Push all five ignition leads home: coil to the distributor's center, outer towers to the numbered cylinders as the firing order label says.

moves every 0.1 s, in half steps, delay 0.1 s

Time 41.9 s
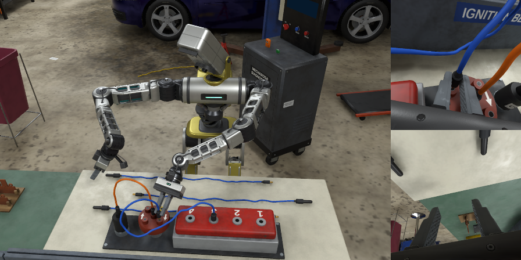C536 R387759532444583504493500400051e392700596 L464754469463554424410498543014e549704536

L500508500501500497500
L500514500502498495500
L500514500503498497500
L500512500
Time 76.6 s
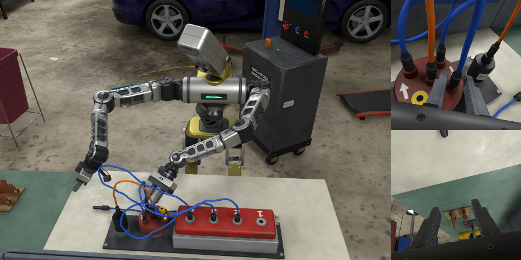C536 R372759515441580504492499400050e397697582 L451758484445553436424500565027e547706537

R522496501 L516490517e517484490
R527496501e503492492 L532474534501500497500e540468482
R530494500 L558464547501502493500e562452477
R533494501e503494497 L580466552503504488504e576440479
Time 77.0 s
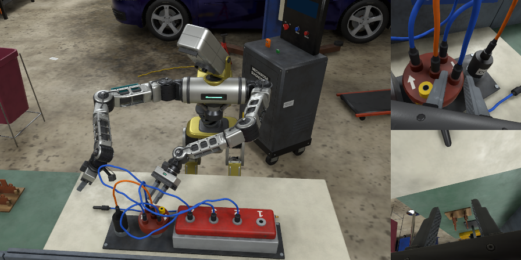C536 R378758515441580504492499400050e397696581 L456755489445554436424501565027e552703535

R536494502 L602480542507506477500e581434486
R538496501502500499500 L617496531511510466503e581430495
R539498500 L623506522511512460500e576428503
R539498500 L625510516512514458503e568434511
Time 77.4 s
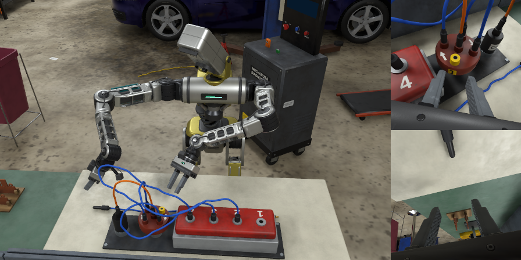C536 R386757515441581504492500400050e398695580 L479751498453567442429511570034e569689532

R538498501 L625510515514514457500e564440515
R538502501 L625510516514514457503e559446520
R539506500 L627510516513512455500e554452522
R537510499 L629510515513512455503e552460523
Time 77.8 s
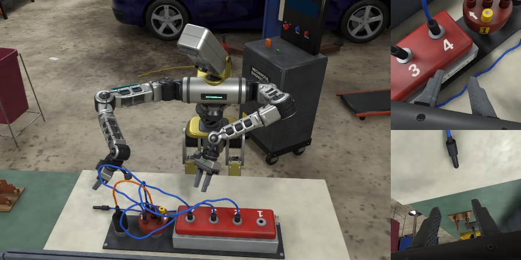C536 R394757515441581504492500400050e400694577 L506753501472583452443526578040e584676535

R534514498 L629508515513514455500e550468524
R531520497 L627508516513514455503e545474524
R527524497 L627508516514514457500e549486522
R523528497 L629506515514514457503e558506518
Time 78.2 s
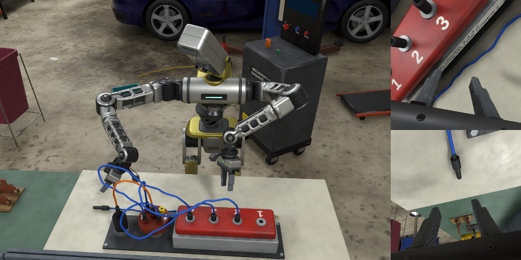C536 R402761514441581505492500400050e402695573 L534754504497592461461535586046e595669540

R515528495 L628510513515514454500e556524512
R509526496501502502500 L621518512514514452500e544530507
R504526498 L604530508514514452500e524540496
R503522497 L585542504514514452500e503550483
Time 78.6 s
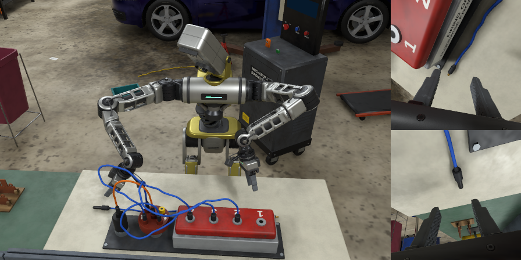C536 R405767514440580505491500400050e404697570 L560757507524592469483535592049e607672543

R501520497 L563552498512514453500e483562472
R501516497 L540556496511512456503e464556468
R499512498 L522550495509510465500e464554472
R499508498 L509536496505506478500e479544483
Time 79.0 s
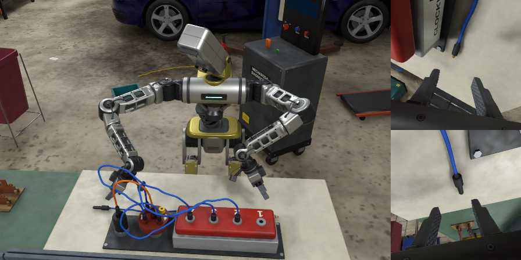C536 R405771513440580505491500400050e405699568 L572769506551582473504529596052e604684538

L504518498502504490500e485526491
Le495506498
L500500500500500500500
hold
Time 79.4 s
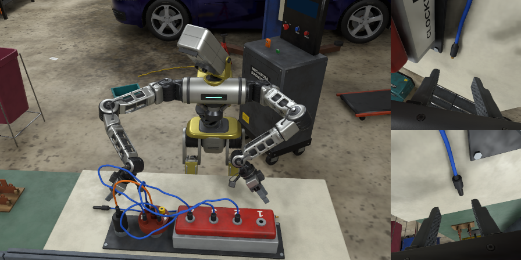C536 R405771513440580505491500400050e405700568 L573772506556578473508527596052e601690536

R500502500 L501504497500500500488
R496508500 L510520487
R493514499500498500496 L521540473500500500473
R490522498 L528560465e513554501
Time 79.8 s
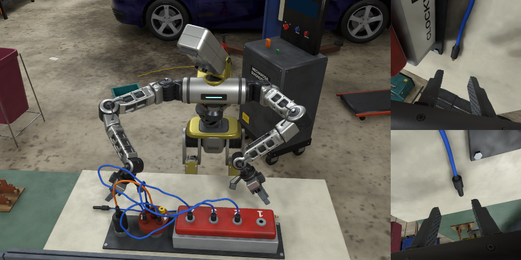C536 R405773513440580505491500400050e405700568 L575775504556578473508527596026e601691535

R486526498500500500496e502502499 L530568465e512560501
R484532494e501518502 L523562477
R482538495499498498497e503524497 L509544490500502500500
R479540496 L501520502511502500500
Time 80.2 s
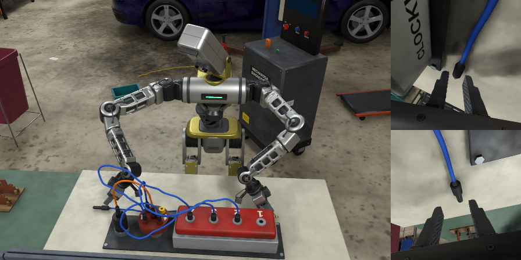C536 R402779512441580505492500400039e406702567 L580789497556578473508527596024e602702535

R481538496 L500504509524500500500
R488536497 L499498513530500500500
R492532497 L501498513531500497500
R495526498 L500502509521500497500
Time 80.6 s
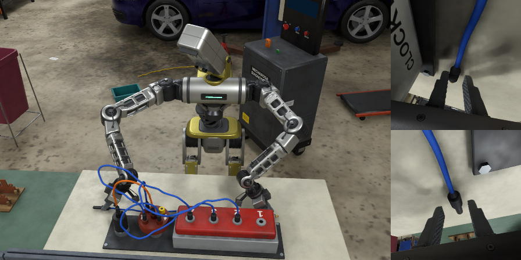C536 R398787511441581504493500400039e407706567 L580790499557581488509509599024e601703535

R497522499 L500506504
R498516501 L501510502
R500510500 L502512499
R500506500
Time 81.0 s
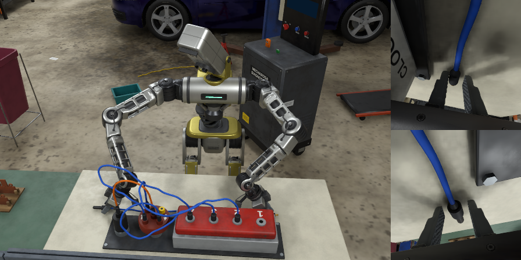C536 R397792511441581504493500400039e408709566 L580791500558581493509503600024e599705535

R500504500500500500497 L500504500500500500497
hold
hold
hold
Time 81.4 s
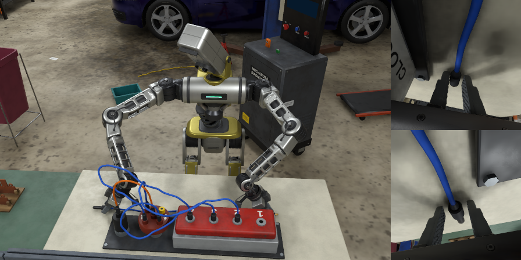C536 R397792511441580504492500400037e408709566 L580791500558581493509503600021e599705534

hold
R501504497500498500463 L501504497498500501479
hold
hold
hold
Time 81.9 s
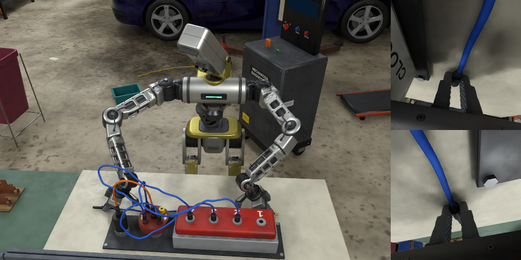C536 R397792511440580504493500400014e408709565 L580791500558581492508503600014e599705534

hold
hold
R515482509497506493500 L503488503496496506500
R532458518494510485500 L507470510493488510500
R551428526489514481500 L508448518489482514500
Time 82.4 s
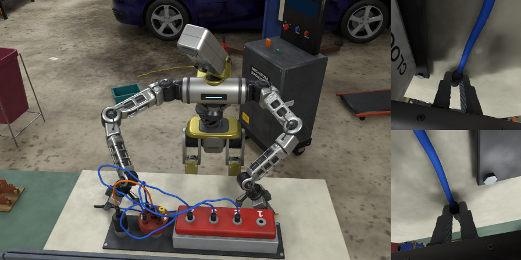C536 R400789512443582504490498400013e407708567 L581790501556583492506505600014e600704535

R562414531488518477500 L508434523486478517500
R573410531486520473500 L511428526484474518500e560452532
R579412530486520473500e480466533 L511426526485472520500e530472519
R587416529487520475500 L513428525485472520500e561464543
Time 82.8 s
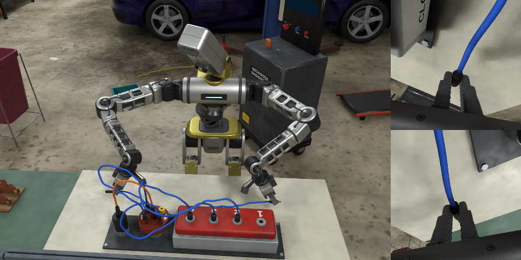C536 R414771518459591501477491403013e400701576 L583775506546588492487516598014e613696540

R596422525487520475500 L519430522483474521500e565464552
R604432522487518475500 L519436524485474520500
R608438517488518477500e509478485 L518436521485472520500
R613444513488518477500e516476473 L521440517485472520500
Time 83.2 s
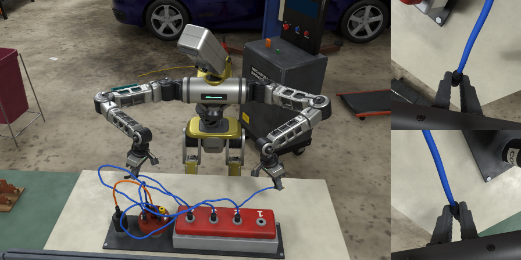C536 R435754523476597495461486409013e399696579 L586760511534593489464523590014e626688551

R617448512488516477500e520480467 L523442518485474520500
R617450512488516477500e525480463 L523444518483474521500
R615450512488516479500 L524448515483472521500
R616450510488516479500 L525448513485472520500
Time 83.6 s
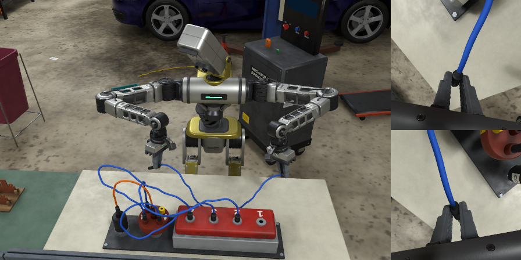C536 R461743526491599487448485416013e403691572 L591747515521596483442527577014e637687564

R615450508488516477500 L526448510484474518500
R615448503488516477500 L526448510482474519500
R614446500488514479500e560464452 L526448508483472521500
R614446495488514479500e565464454 L528446503485472520500
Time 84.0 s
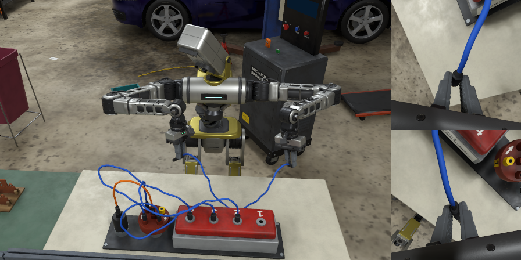C536 R487731527505598479436487425013e413686560 L597735517511596474424525560014e645689577

R612444492488516479500e569464458 L528444499485474520500
R609442484488516477500e571466464 L527442497483474521500
R609440480488516479500e576466469 L528440494482472519500
R609438475487514480500e580466473 L527438488482472519500
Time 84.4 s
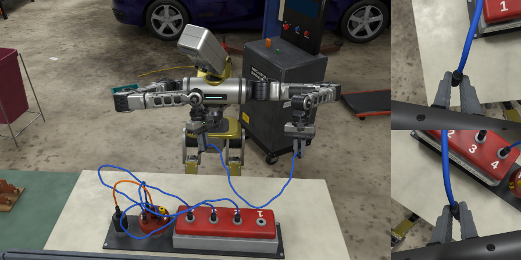C536 R511718524517594469425491434013e429678551 L603723517503593463410518539014e648692587

R607440470487514480500e581468480 L526438480483474521500
R605444460488514479500e582474483 L526436471483474521500
R600452449490512483500e584482487 L528438459484474518500
R592464431492510486500e583492489 L526450440487478515500
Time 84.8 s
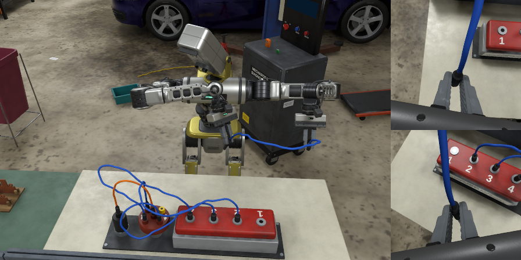C536 R535706517526587459418498443013e447671545 L609709512497588452402507518014e649692591

R583480415493506490500e581502490 L525466423488482512500
R567502400495504494500 L517494416492490508500
R550526395 L511520416499496503500
R532556400 L504542421504500500500
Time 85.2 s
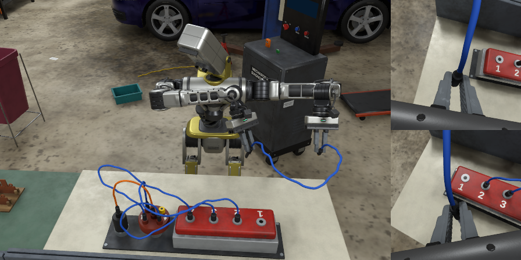C536 R552703498529584455415501447013e466671543 L614704495496584447400500507014e647688584

R522582411 L502558431508500499500
R512600429 L502570440508500499500e480494454
R503610442 L501574447510500498500e479496459
R498610451497498499500 L498570457510502498500e480504461
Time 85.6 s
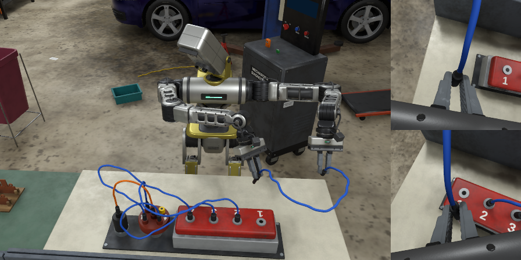C536 R556721480529584454415501447013e477682540 L615717480497588452400499506014e642685574

R496604462 L496564467508502499500e482506464
R497582473498500501500 L497546477506500499500
R496554482 L498530486504500500500
R499526492 L499516494
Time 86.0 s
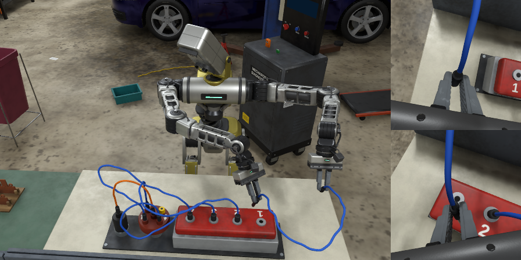C536 R556741472530583454415501447013e480695539 L614729474497591458400500507014e638686566

hold
hold
R498500501
hold
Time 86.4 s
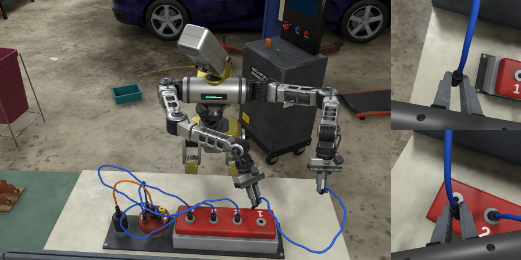C536 R556743472529583453415500447013e481697539 L614730473497591458400500507014e638687565

R501502497497500497500
R508502492490500493500
R511504486483500490500e486502498
R514504483475500487500e483502497
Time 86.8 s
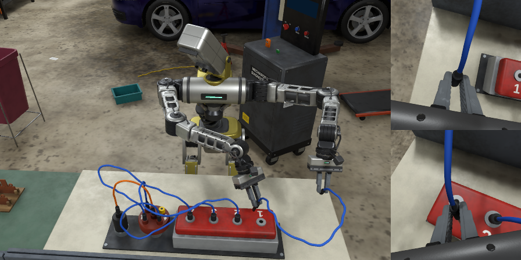C536 R557744471532580449415500447013e479697539 L614730473497591458400500507014e638687565

R516504482473500484500
R516504482473500484500
R513506485478500486500
R509516491485500491500
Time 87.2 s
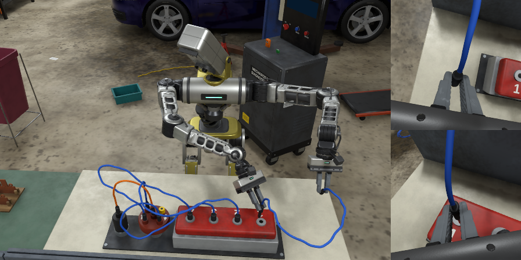C536 R560745467540564435415499447013e476699538 L614730473497591458400500507014e638687565

R505520496492500497500
R504516498
R500512500
R500512500
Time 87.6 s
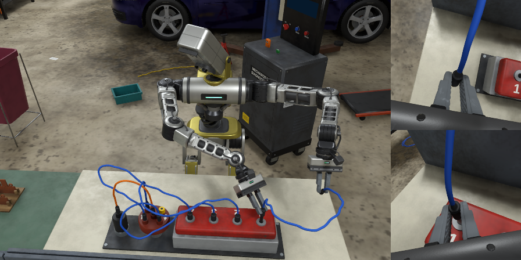C536 R561749466542560432415499447016e476703538 L614730473497591458400500507014e638687565

R500516500
R500524500
R500530500503500501500
R500532500
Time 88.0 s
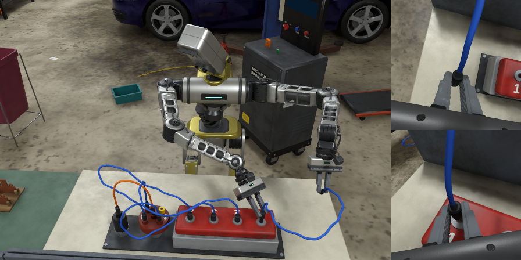C536 R561752466542560432415499447019e477705539 L614730473497591458400500507014e638687565

R500542500
R500544500e511516504
R500554500505500502500
R499552498
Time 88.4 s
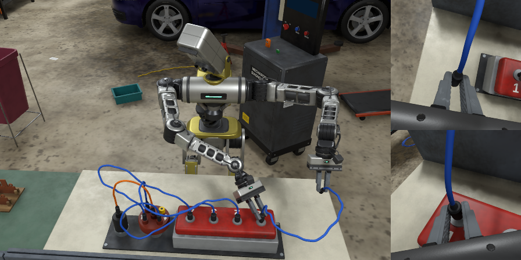C536 R561757466542559431415499447019e478708539 L614729474497591458400500507014e638686565

R500538500
R500536500
hold
hold
R500524500503500503500
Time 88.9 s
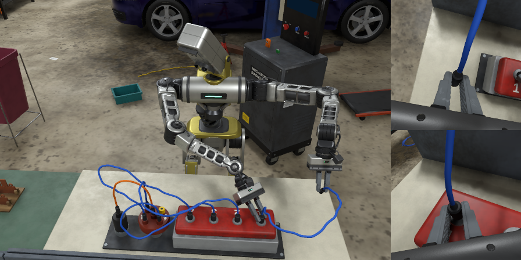C536 R561758466542559431415500447019e478709539 L614729474497591458400500507014e638686565

R500512500501500502500
R500504500
R500496500
hold
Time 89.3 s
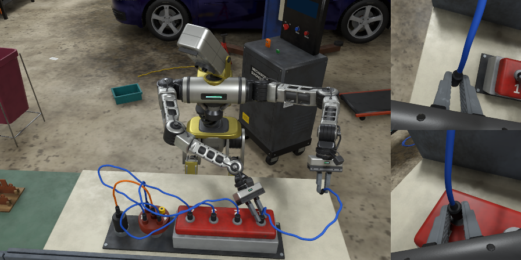C536 R561758466542559431415500447019e477709539 L614730473497591458400500507014e638686565

hold
hold
R500496500500500500512
R498498501
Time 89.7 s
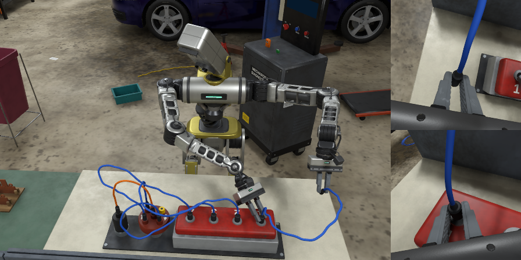C536 R561758466542560432415499447019e477709539 L614730473497591458400500507014e638686565

hold
R497502503
R487488521
R471468539 L496500502
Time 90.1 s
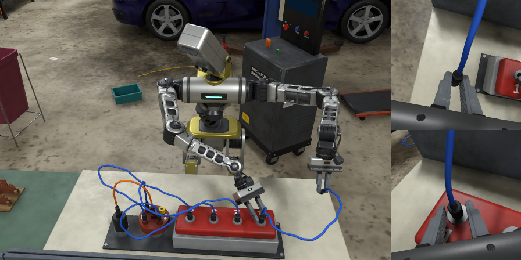C536 R561758467542560432415500447031e477709539 L614730473497591458400500507014e638686565

R446454555503502501500e417462491 L474496510
R422452561503504501504e402454496 L447494519e497492499
R399464554505504502500e393464506 L418492528
R384476540506506504500e386470515 L396492533500504500500
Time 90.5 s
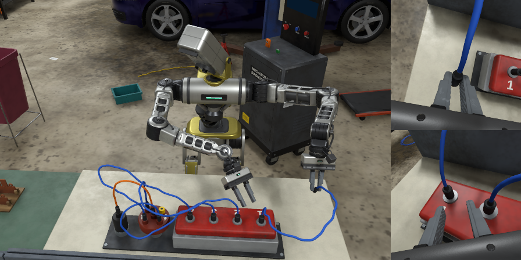C536 R547748479541560432414500449035e460702538 L606729476497591458400500507014e637686565

R377488533508506503500e388476528 L387498537500506500500e492490492
R376490531508506503504e392476537 L385496536500508500500
R376490531508506503500e396476546 L384496534500510500500
R375488529508506503503 L382500530500512500500
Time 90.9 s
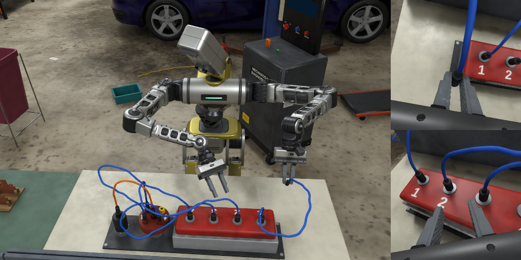C536 R521745486537565433412500452039e436696544 L581728484495591458401500512014e634683561

R375488529508506503500 L381502529498516501500
R376492531508506503500 L381508529498518501500
R376490531508506503500e415484584 L382508524499520503500e445484455
R375490529508508503504e423486589 L380508520499520503500
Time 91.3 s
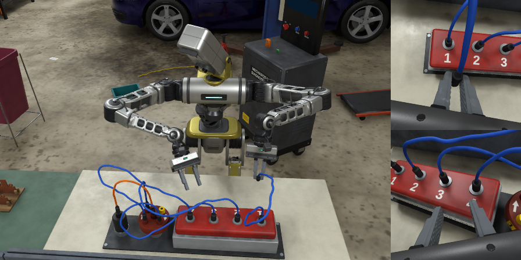C536 R494742493532569435410501456042e414693558 L555729491490590458403500523014e624679552

R375490529508506503500e431492596 L379510519498520501500
R376492531508506503503 L380512516496520502500
R378488530506506504500 L379512514497522503500
R378488530506506504500 L380512512496522502500
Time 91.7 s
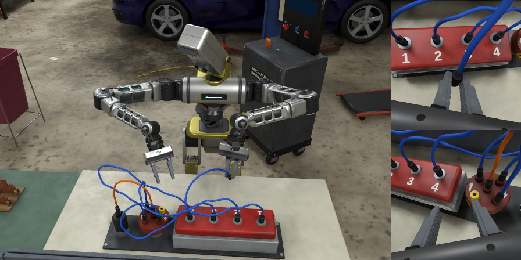C536 R466739500528573437408502461049e399691580 L528731495483589458408500538014e608677542

R377488528508508503500 L380514510496522502500e409504468
R377488528508508503504 L379514508497522503500e408504475
R378488530506506504500 L381518503497522503500e406512480
R378488530506506504503 L382522496495520502500e401522485
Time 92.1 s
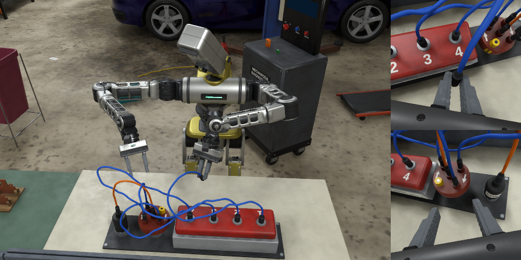C536 R439737507523576440406502466053e392695601 L502735498475588460415500553014e588678535

R377490528508506503500 L385528483495516502500e399532490
R379490528508506503500 L390534470497514503500e401536498
R379498528508506503500 L404542455497510503500
R381510527509508505503 L420546448496506502500
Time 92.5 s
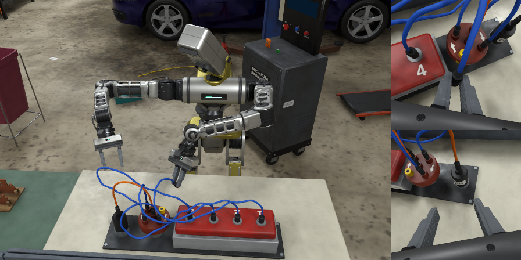C536 R412734514519580443404502471056e391700616 L477741493469587462422500563014e566684533

R397542519511512506500 L445538455496504502500
R419566510513514505500 L469526464
R452568501511512506500 L488514479
R481554497509508505500 L497504493
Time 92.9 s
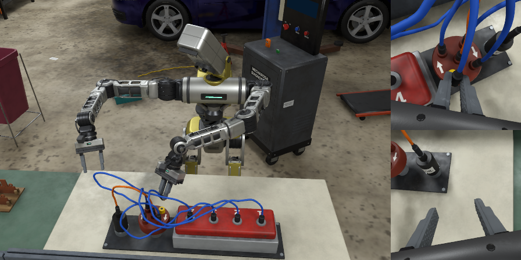C536 R392744518512585449402501479059e391701619 L466749485467586461424500565014e550694536

R497528497
R500508500
L502500499
hold
hold
